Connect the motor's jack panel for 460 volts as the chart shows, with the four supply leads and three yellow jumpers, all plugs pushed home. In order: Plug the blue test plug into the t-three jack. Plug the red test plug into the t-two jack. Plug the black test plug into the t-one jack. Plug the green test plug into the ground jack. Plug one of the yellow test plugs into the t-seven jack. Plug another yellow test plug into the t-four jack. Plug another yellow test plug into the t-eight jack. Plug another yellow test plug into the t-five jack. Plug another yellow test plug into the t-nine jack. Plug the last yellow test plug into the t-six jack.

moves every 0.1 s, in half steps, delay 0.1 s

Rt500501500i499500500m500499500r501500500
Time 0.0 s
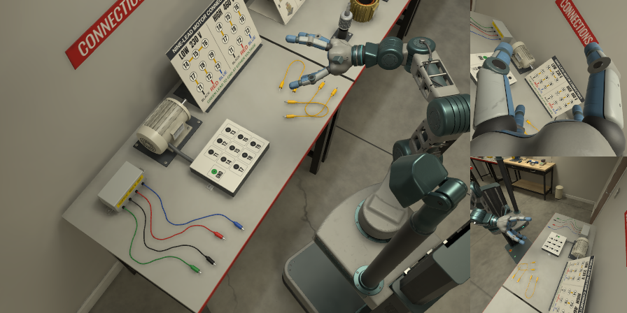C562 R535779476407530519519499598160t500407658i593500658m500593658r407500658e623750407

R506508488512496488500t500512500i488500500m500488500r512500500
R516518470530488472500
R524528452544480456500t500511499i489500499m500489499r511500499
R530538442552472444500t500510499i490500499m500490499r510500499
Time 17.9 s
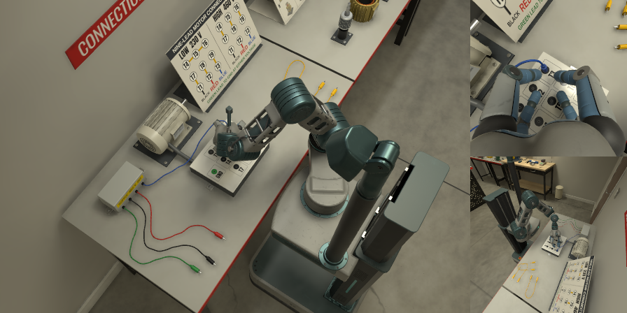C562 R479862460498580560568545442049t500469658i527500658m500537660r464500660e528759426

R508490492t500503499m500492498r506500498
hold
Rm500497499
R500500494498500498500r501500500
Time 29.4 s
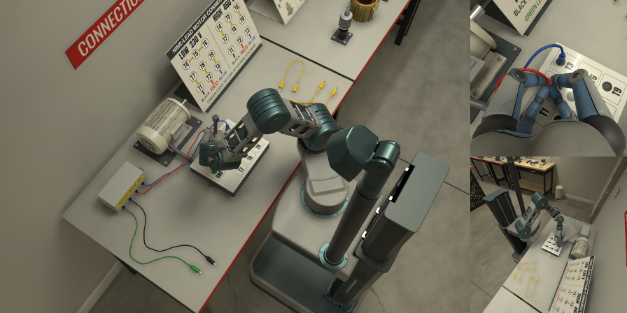C562 R469868458504579561566544439008t500482655i517500656m500509652r491500652e511765423

Re502508502
hold
hold
R502506500i466500476m500476482
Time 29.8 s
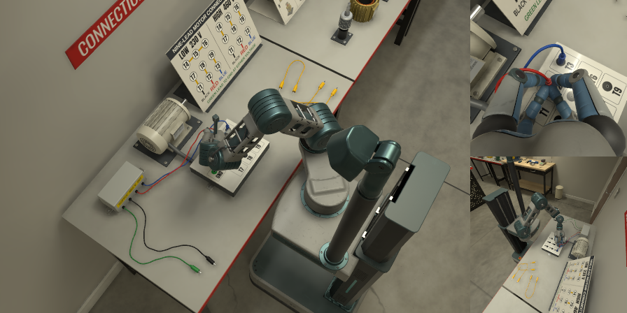C562 R469868458503579561566544439008t500482655i517500656m500509652r491500652e511766423

R502502500t500521488i467500477m500477483r523500483
R502502500t500515492i475500485m500485490r515500490
Rt500503498i492500495m500502500r498500500
Rt500495502i506500501m500514505r486500505
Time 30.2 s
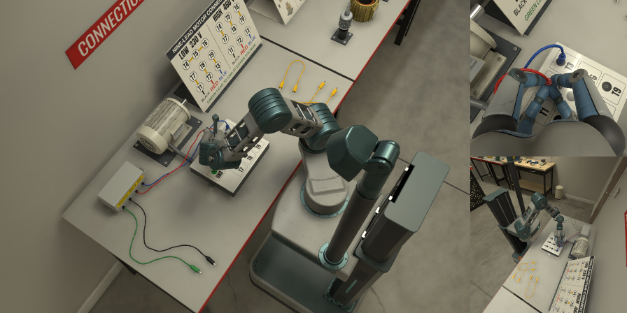C562 R469868458504580561567543439009t500482655i517500656m500509652r491500652e512766423

Rt500494502i507500501m500515505r485500505
Rt500494502i507500501
R500502502t500494501i506500501m500516505r485500505
R500496494t500495501i503500500m500517505r484500505
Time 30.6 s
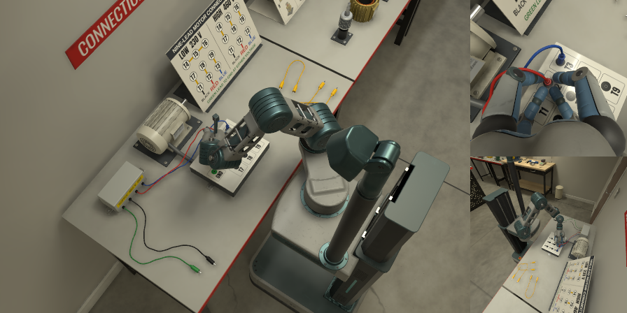C562 R470868458504580560567543439021t500475657i524500657m500515654r485500654e512765423

R500486482t500495501m500519506r481500506
R504476460i501500500m500518505r482500505
R510466444m500514503r486500503
R520456440t500500499m500504500r497500500
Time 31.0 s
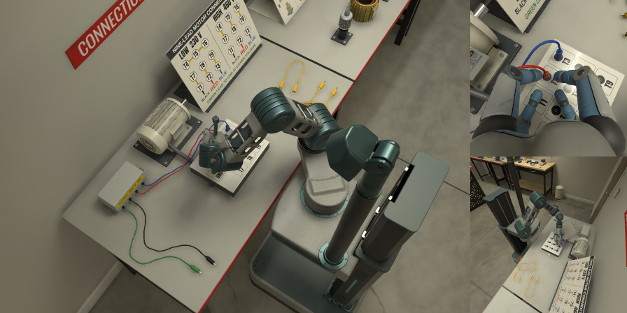C562 R470864452503580560567543439044t500470658i527500657m500533659r467500659e514764422

R526456448t500502499m500495499r506500499
R518472470m500492498r508500498
Rt500502500m500493499
R502500500r504500499
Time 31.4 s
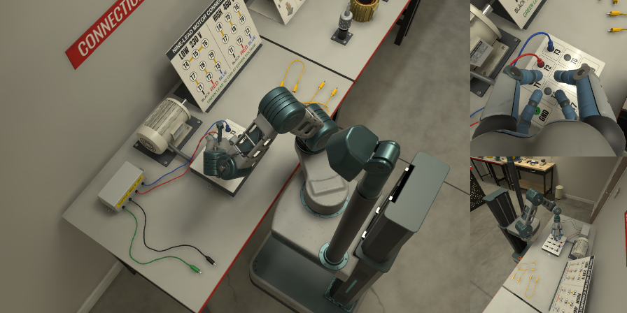C562 R474857443503580560567543439041t500471657i527500657m500532658r469500658e519760420

hold
R500500494498500498500r501500500
R496504474488494492500
R492506450476488486500
